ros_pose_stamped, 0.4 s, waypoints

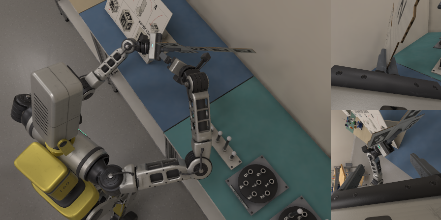R 517 -129 1184, 37 72 -58, 35 -69 -63, 110. L 638 -55 1079, 52 -85 7, -74 -49 -46, 1. Camera -45 -550 2265, 32 27 -91, 62 -79 -2
right_pose: {position: {x: 0.5169, y: -0.1292, z: 1.1840}, orientation: {x: -0.885, y: -0.091, z: -0.250, w: 0.382}}
right_gripper: {position: 0.1099}
left_pose: {position: {x: 0.6379, y: -0.0546, z: 1.0792}, orientation: {x: 0.500, y: -0.466, z: 0.703, w: 0.197}}
left_gripper: {position: 0.0013}

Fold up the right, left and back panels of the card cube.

right_pose: {position: {x: 0.5887, y: -0.1235, z: 1.2040}, orientation: {x: -0.816, y: -0.020, z: -0.320, w: 0.481}}
left_pose: {position: {x: 0.6441, y: -0.0624, z: 1.1492}, orientation: {x: 0.527, y: -0.367, z: 0.712, w: 0.284}}
left_gripper: {position: 0.0000}
